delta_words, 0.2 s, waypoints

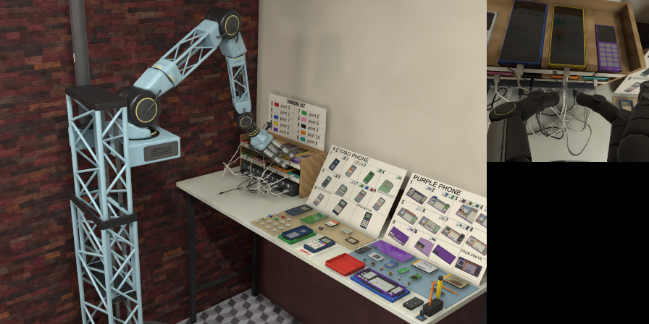R 153 884 2505, 52 80 32, 60 -7 -80, 27, tips 0 -26 158, 30 125 157, 0 24 160, -30 124 157. Camera 1063, 0 34 94, 100 -1 0

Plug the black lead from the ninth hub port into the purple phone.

R left 30 up 21 near 20 tipnear 10 ccw 13 tipright 5 close 11t500506500i500500500m500495500r500500500
